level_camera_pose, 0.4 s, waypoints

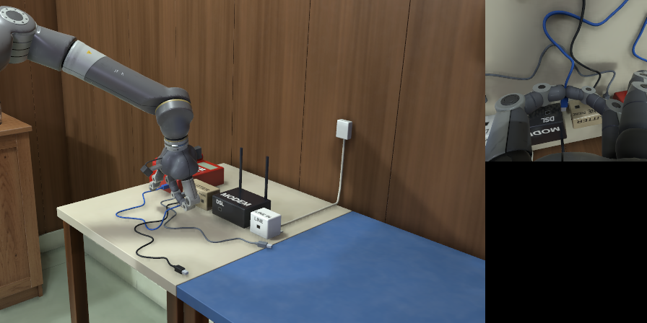R -144 580 1385, 5 97 22, -56 -15 81, 0, tips 0 -13 158, 30 114 166, 0 8 160, -30 116 164. Base. Camera 1409, 1 31 95, 100 -3 0
R464645596505597522444485581000t500500500i500500500m500500500r500500500 B500500500

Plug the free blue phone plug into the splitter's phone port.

R463648601493598519432482571000t500503499i500505495m500495497r500500501
